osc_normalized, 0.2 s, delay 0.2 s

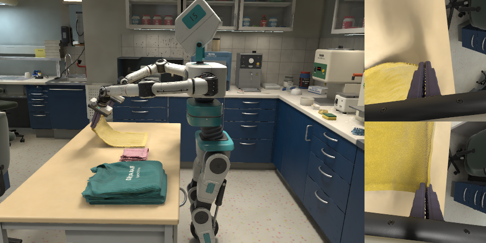R 679 -291 940, 49 15 -86, 87 -15 47, 3. L 696 -26 939, 40 -32 -86, 87 -17 47, 3. Base. Camera 281 1729 1442, -6 -96 -26, -100 6 2

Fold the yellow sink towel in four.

[-0.065, 0.001, 0.044, 0.002, 0.024, 0.003, 1.00, -0.065, 0.003, 0.048, 0.006, 0.020, -0.006, 1.00, 0.000, 0.000, 0.000]
